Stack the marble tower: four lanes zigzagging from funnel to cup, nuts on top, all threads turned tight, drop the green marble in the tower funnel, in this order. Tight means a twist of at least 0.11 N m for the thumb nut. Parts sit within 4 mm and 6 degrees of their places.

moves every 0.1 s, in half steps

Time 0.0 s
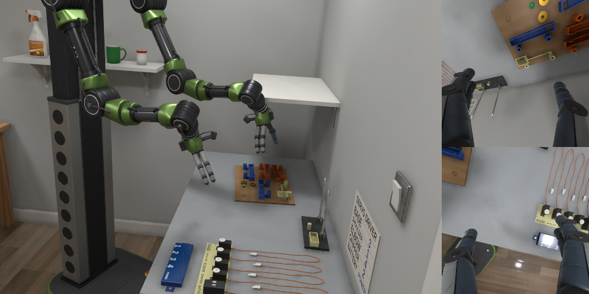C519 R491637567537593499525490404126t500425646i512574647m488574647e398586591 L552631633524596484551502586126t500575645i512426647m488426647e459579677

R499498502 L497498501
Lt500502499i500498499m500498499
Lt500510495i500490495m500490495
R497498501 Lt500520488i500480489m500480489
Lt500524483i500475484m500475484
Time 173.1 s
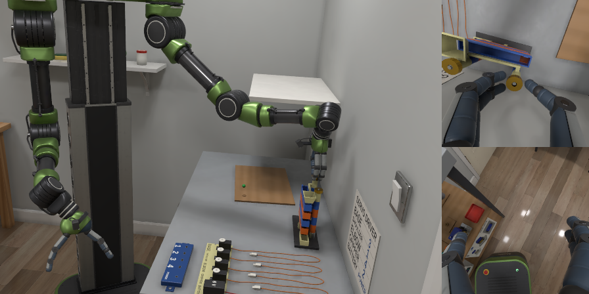C519 R403688504522587455410500456126t500412637i512587639m488587639e343620600 L591639583500600494497506600031t500524646i512477647m488477646e513585607

L500500500499506502500t500488500i500513500m500512500
L500500500499506502500
L498498499500514500500t500495498i500504498m500503499
L497500501498552499500t500489494i500506496m500507496
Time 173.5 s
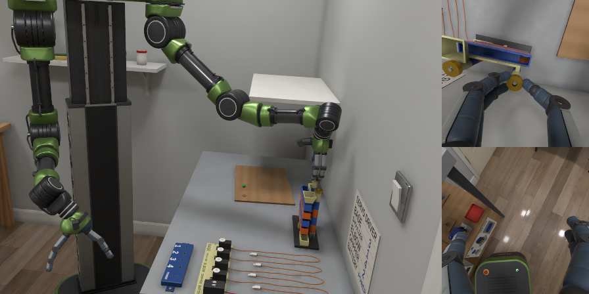C519 R403688504522587455410500456126t500412637i512587639m488587639e343620600 L591640583499600493504507600020t500519646i512484647m488482647e513585607

L500500500498596499500t500482491i500511494m500512494
L500498500498628499500t500487494i500507496m500509496
L500496500499640497500t500487495i500508497m500510497
L499496497499642497500t500485494i500510497m500512496
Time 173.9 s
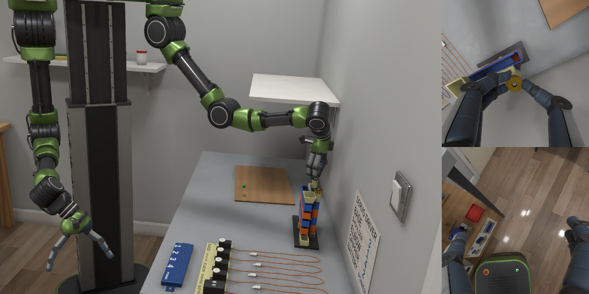C519 R403688504521587455410500456126t500412637i512587639m488587639e343620600 L591640583494600494563508577018t500518645i512484646m488482646e506594610

L499496497499642497500t500483493i500511496m500513495
L499496497499642497500
L499496497498634496500
L498496499498594496500
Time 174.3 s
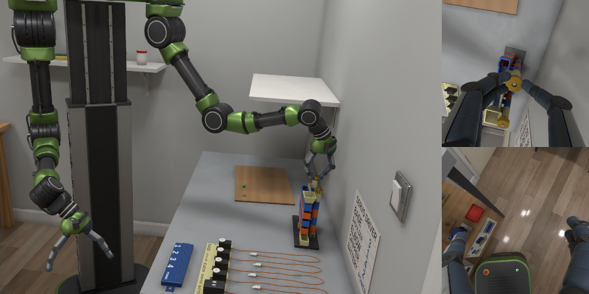C519 R403688504521587455410500456126t500412637i512587639m488587639e343620599 L592640583492600501600508494017t500517645i512484646m488482646e500600615

L498496499497548498500
Lt500486495i500509497m500511496
Lt500489496i500506498m500509497
Li500507497m500510496
Lt500491496i500506497m500508497
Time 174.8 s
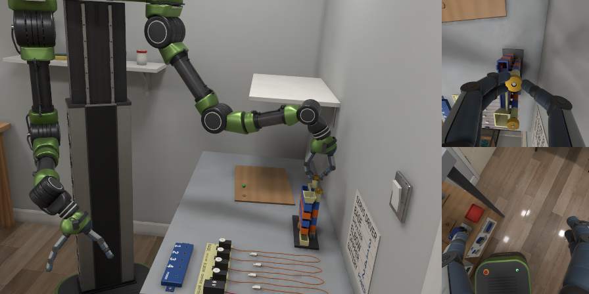C519 R403688504521587455410500456126t500412637i512587639m488587639e343620599 L592640583493600501598507481018t500517645i512484646m488482646e500601617

L497496501500496500500t500497499i500503499m500503499
L497496501500492500500t500501500i500499500m500499500
L497496501500488500500t500502500i500498500m500498500
L497496501500476500500t500503500i500497500m500497500
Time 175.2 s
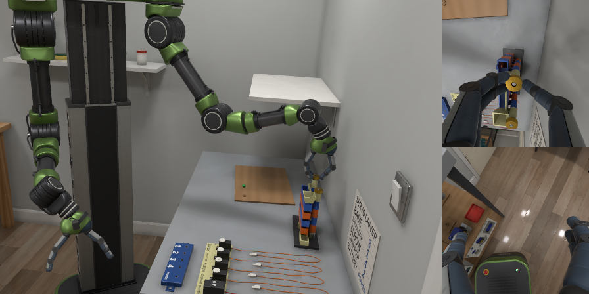C519 R403688504521587455410500456126t500412637i512587639m488587639e343620599 L592640583493600500599507485021t500519645i512482646m488480646e500601617

L496498502500440500500t500503500i500497500m500497500
L493498503500402500500i500497500
L493498503502376501500m500499500
L496496502503366499500t500501500i500498500
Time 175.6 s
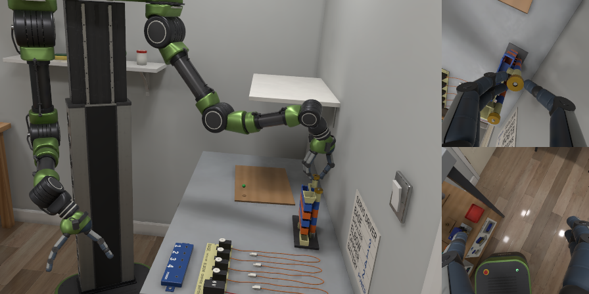C519 R403688504521587455410500456126t500412637i512587639m488587639e343620599 L591640583493600497594508534027t500522645i512479646m488477646e501599614

L496496502503362499500t500501500i500498500
L496496502503362499500
L496496502503364499500
L496496502503372499500t500501500
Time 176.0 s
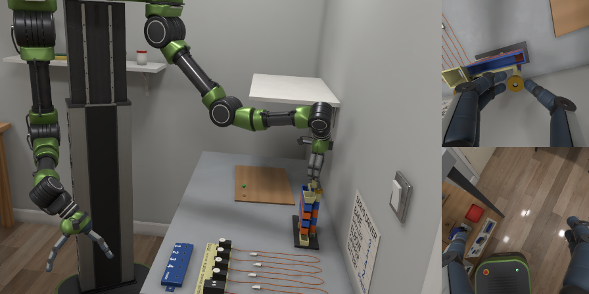C519 R403688504521587455410500456126t500412637i512587639m488587639e343620600 L591640583497600493537508593029t500523645i512477646m488477646e508591608

L496496502503410499500
L498496503502454501500
Lm500499500
hold
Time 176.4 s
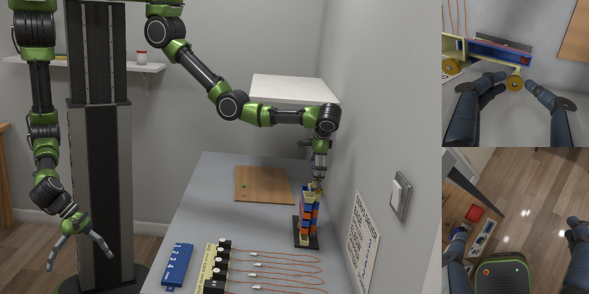C519 R403688504521587455410500456126t500412637i512587639m488587639e343620600 L591640583500600493498507600030t500524645i512477646m488477646e513585607

hold
L496496499500502500500t500497500i500503500m500504500
L496496499501506498500t500489500i500511500m500511500
Lm500511500
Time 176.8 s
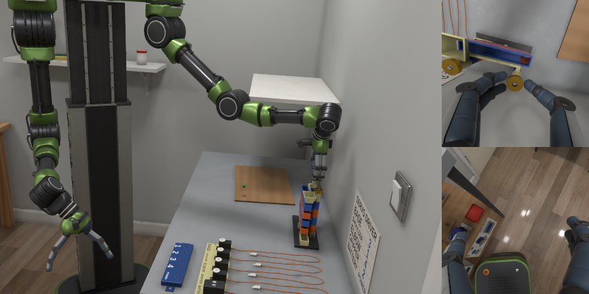C519 R403688504521587455410500456126t500412637i512587639m488587639e343620600 L591640583500600494499506600024t500521645i512480646m488480646e513585606

L497498501501514498500t500499500i500501500m500501500
L498498499498552499500t500495497i500502498m500504497
L500500500498596499500t500487493i500507496m500509495
L500498500500628500500t500483492i500511495m500512495
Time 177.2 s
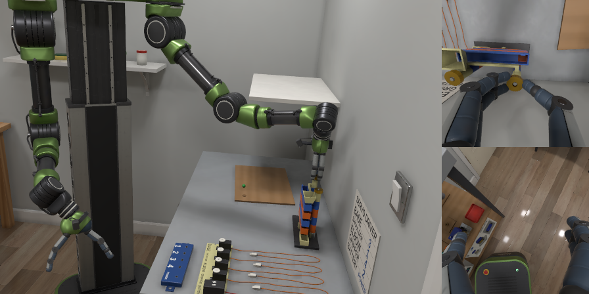C519 R403688504521587455410500456126t500412637i512587639m488587639e343620600 L591640583498600493526507596018t500519645i512484646m488483646e510589608

L500496500501640498500
L498496499501642498500t500483493i500511496m500512496
L498496499499642497500t500484494
L497496498498642499500
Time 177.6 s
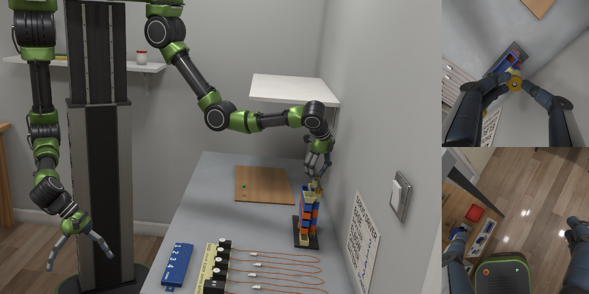C519 R403688504521587455410500456126t500412637i512587639m488587639e343620599 L591640583493600498590507543017t500518644i512485645m488483645e502598613

L498496499498634499500m500512496
L499494497498594496500
L498496499498548496500
Lt500486495i500509497m500511497
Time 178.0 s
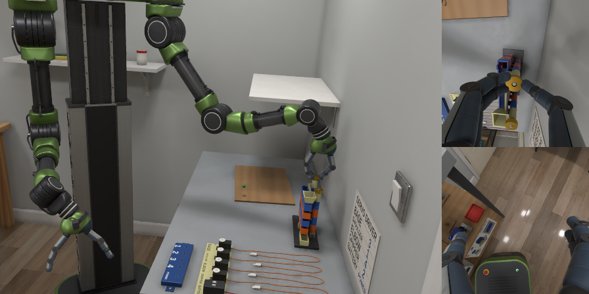C519 R403688504521587455410500456126t500412637i512587639m488587639e343620599 L592640583494600502598506483017t500517644i512484645m488483646e499602617

Lt500490496i500507498m500508497
Lt500489496m500509497
Lt500491497i500506498m500508498
L497496501500496500500t500497499i500502499m500503499
L497496501500492500500t500501500i500499500m500499500
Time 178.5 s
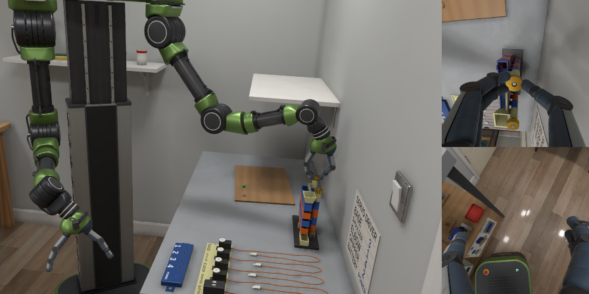C519 R403688504521587455410500456126t500412637i512587639m488587639e343620599 L592640583494600501598506482018t500518644i512484646m488483646e499602617

L497496501500486500500t500502500i500498500m500498500
L497496501500474500500t500503500i500497500m500497500
L494496501500440500500
L494498501500402500500i500498500
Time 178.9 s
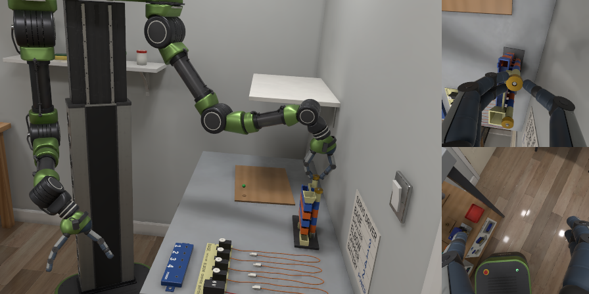C519 R403688504521587455410500456126t500412637i512587639m488587639e343620599 L591640583493600500600507499024t500521644i512481646m488480646e499601616

L496498502500376500500
L497498505501366498500
L496496502501364498500
L496496502503364499500
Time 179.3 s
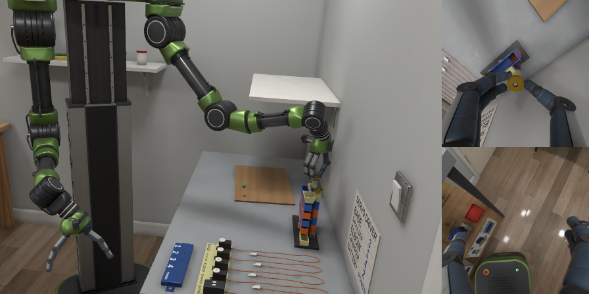C519 R403689504521587455410500456126t500412637i512587639m488587639e343620599 L591640583495600495571507570026t500522645i512480646m488479646e504596611

L494496501502364501500
L494496501502372501500
L496496502503410499500
L498496503503454499500
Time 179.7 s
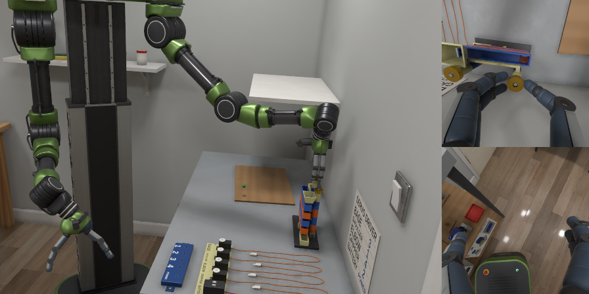C519 R403688504521587455410500456126t500412637i512587639m488587639e343620600 L591640583500600494504506600026t500522645i512480646m488479646e512586607

hold
L496496502i500499500m500499500
Lt500501500i500498500m500498500
Lt500502500i500497500
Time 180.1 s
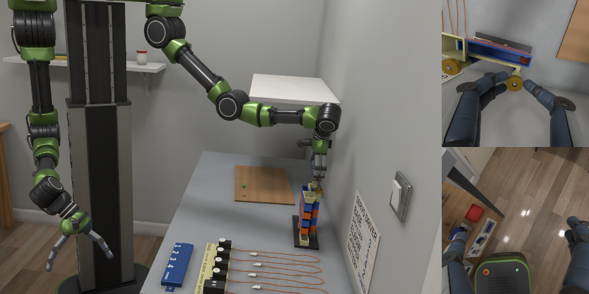C519 R403688504521587455410500456126t500412637i512587639m488587639e343620600 L591640583500600494497506600027t500522644i512479646m488478646e513585606

Lt500498501i500503501m500504500
L499498502498504499500t500490501i500510501m500511500
L500498500498506499500
L497498501498506499500t500499499i500500499m500500499
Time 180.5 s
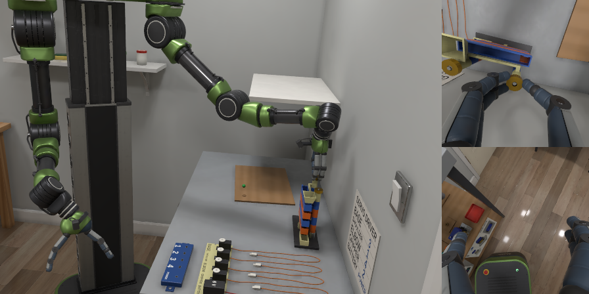C519 R403688504521587455410500456126t500412637i512587639m488587639e343620600 L591640583500600494500506600019t500519647i512483648m488483648e513585607

L497498501500514500500t500494496i500504497m500504497
L500500500500552500500t500486493i500509495m500510495
L500498500500596500500t500486494i500510496
L500496500498626499500t500488495i500509497
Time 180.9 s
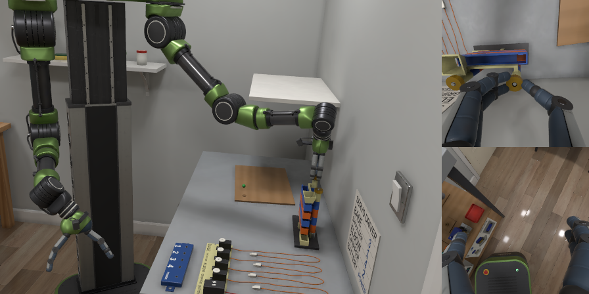C519 R403688504521587455410500456126t500412637i512587639m488587639e343620599 L591640583497600494536507593018t500518644i512484646m488483646e510589608

L500496500498638499500t500487495i500509497m500510497
L501496498499642497500t500485494i500511496m500511496
L499496497499644497500t500483493i500512496m500513496
L499496497499644497500
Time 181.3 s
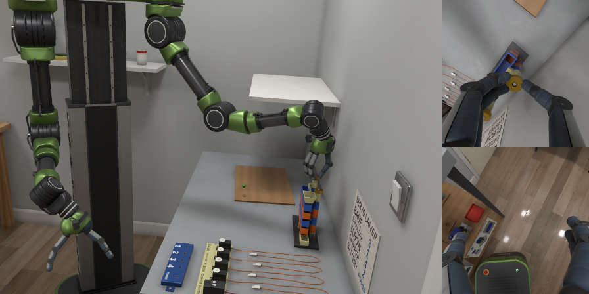C519 R403688504521587455410500456126t500412637i512587639m488587639e343620599 L591640583493600498594508533017t500518644i512484646m488484646e502598613

L499496497498634496500
L499496497498594496500
hold
Lt500486495i500510497m500511496
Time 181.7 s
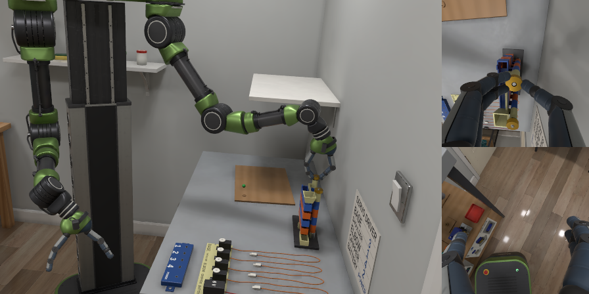C519 R403688504522587455410500456126t500412637i512587639m488587639e343620599 L592640583494600501598507482017t500517644i512484646m488484646e499601617

Lt500489496i500509497m500510496
Lt500487495i500510496m500511496
Lt500489496i500509497m500509497
L497496501498496499500t500496499i500503499m500503499
L497496501500492500500t500501500i500499500m500499500
L497496501500486500500t500502500i500498500m500498500
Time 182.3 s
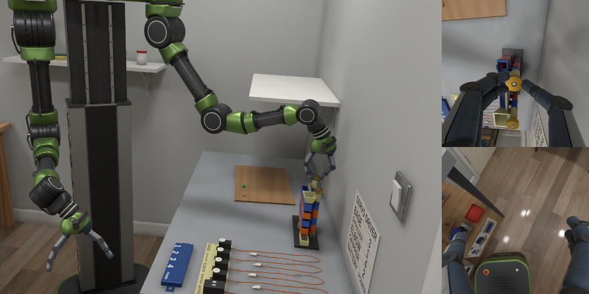C519 R403688504521587455410500456126t500412637i512587639m488587639e343620599 L592640583494600501598506483019t500519645i512483646m488482646e499602617

L497496501500476500500t500503500i500497500m500497500
L496496502500440500500t500503500i500497500m500497500
L494496501500402500500i500497500
L496496502500374500500
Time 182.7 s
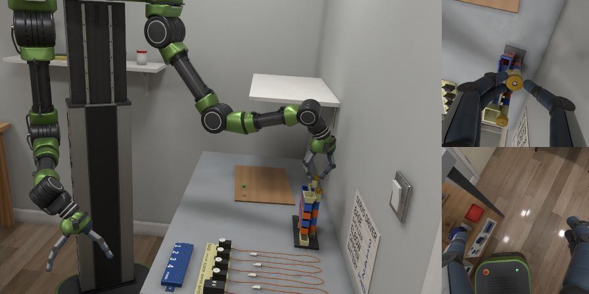C519 R403688504521587455410500456126t500412637i512587639m488587639e343620599 L591640583493600498599507515026t500522645i512479646m488479646e500600615

L495498504500366500500i500499500
L496496502503364499500
L496498502502362501500i500499500m500499500
L496496502502362501500
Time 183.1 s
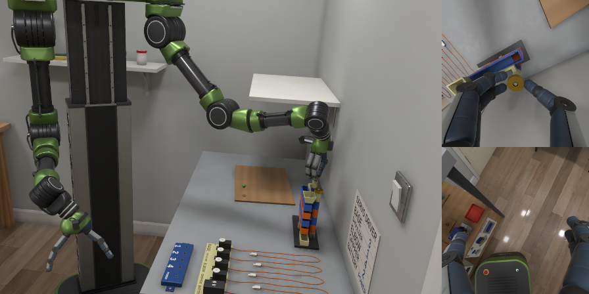C519 R403688504521587455410500456126t500412637i512587639m488587639e343620599 L591640583496600493556508583027t500523645i512478646m488478646e506594609

L496496502502370501500m500499500
L496496502503410499500i500499500m500499500
Lt500501500m500499500
L496496502502486501500t500501501
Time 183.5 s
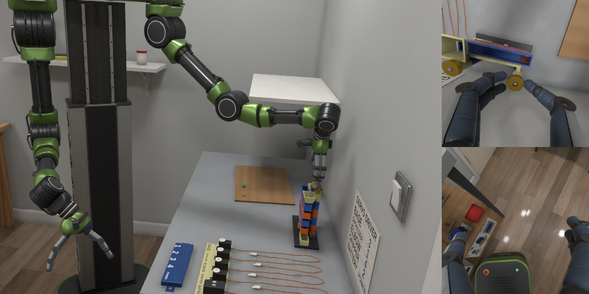C519 R403688504521587455410500456126t500412637i512587639m488587639e343620600 L591640583501600493501507600028t500523645i512477646m488477647e512586607

hold
Lt500501501
Lt500497500i500504500m500504500
L499498502500504500500t500488500i500512500m500512500
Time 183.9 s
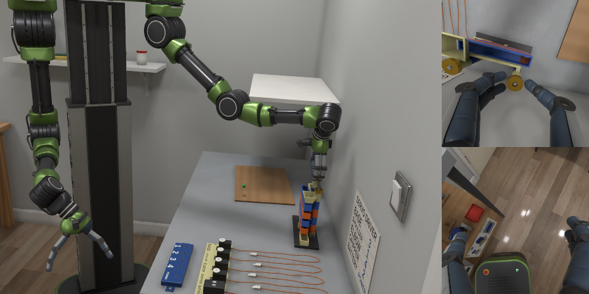C519 R403688504521587455410500456126t500412637i512587639m488587639e343620600 L591640583500600494497506600029t500524646i512477646m488477647e513585606

L499498502500506500500t500495500i500503500m500503500
L497498501500506500500t500495498i500503499m500503499
L497498501498514499500t500489494i500507496m500506496
L498498499498552499500t500482491i500513494m500512494
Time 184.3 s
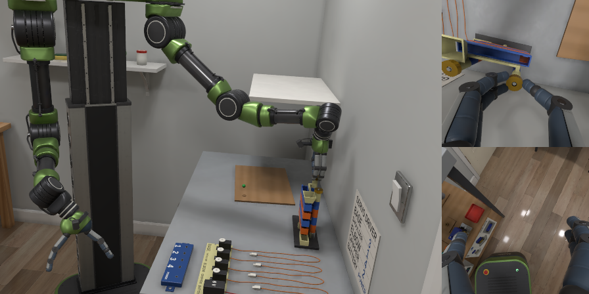C519 R403688504521587455410500456126t500412637i512587639m488587639e343620600 L591640583500600494502506600020t500519645i512482646m488482646e513585607

L500498500498596499500i500512495
L498496499501626498500t500483493i500513495m500512496
L498496499499638497500
L498496499499642497500
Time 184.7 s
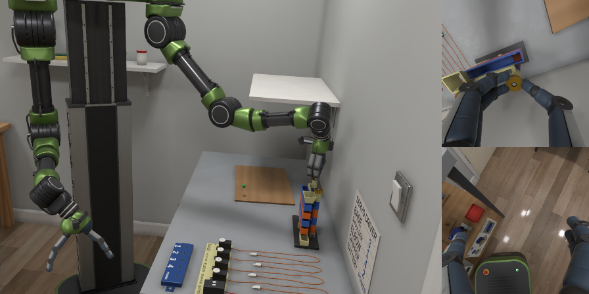C519 R403688504521587455410500456126t500412637i512587639m488587639e343620600 L591640583496600494554507584017t500518644i512483645m488483645e505594610

L498496499499644497500
L498496499499644497500
L498496499499636497500
L498496499498594496500
